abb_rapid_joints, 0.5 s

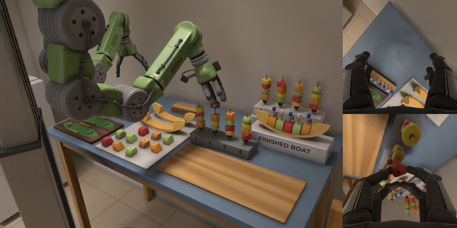R joints -24 -12 64 72 106 140 82, 524 -87 175, 33 -20 -92, 51 86 0, 25, tips 18 -20 146, 18 21 146, -18 7 142, -18 -7 142. L joints 45 -22 68 83 111 158 -132, 362 479 175, 15 14 -98, 94 -31 10, 126, tips 18 74 147, 18 -74 147, -18 -74 147, -18 74 147. Torso joints 721. Base. Camera 37 -910 583, 31 85 -43, 92 -38 -8
T_ROB_R: MoveAbsJ [-24.0,-12.4,64.2,71.9,106.5,139.9,82.2], vmax, fine, tool0;
T_ROB_R: g_MoveTo 25.3;
T_ROB_R: Set_thumb [17.8,-20.1,146.4];
T_ROB_R: Set_index [18.4,21.2,146.2];
T_ROB_R: Set_middle [-18.4,7.1,141.9];
T_ROB_R: Set_ring [-18.4,-6.9,142.0];
T_ROB_L: MoveAbsJ [45.2,-21.6,67.5,82.5,111.2,158.4,-131.9], vmax, fine, tool0;
T_ROB_L: g_MoveTo 126.1;
T_ROB_L: Set_thumb [18.4,74.0,146.6];
T_ROB_L: Set_index [18.4,-74.1,146.5];
T_ROB_L: Set_middle [-18.4,-74.1,146.5];
T_ROB_L: Set_ring [-18.4,74.1,146.5];
Set_torso [721.3];
Set_base [0.0,0.0,0.0];

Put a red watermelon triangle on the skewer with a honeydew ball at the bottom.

T_ROB_R: MoveAbsJ [-23.9,-12.0,57.8,74.7,110.9,134.3,87.3], vmax, fine, tool0;
T_ROB_R: g_MoveTo 10.7;
T_ROB_R: Set_thumb [17.8,-14.1,144.4];
T_ROB_R: Set_index [18.4,12.2,143.7];
T_ROB_R: Set_middle [-18.4,5.7,140.8];
T_ROB_R: Set_ring [-18.4,-5.5,140.9];
T_ROB_L: MoveAbsJ [45.1,-21.5,67.5,82.5,111.2,158.4,-131.9], vmax, fine, tool0;
Set_base [0.1,0.0,0.0];
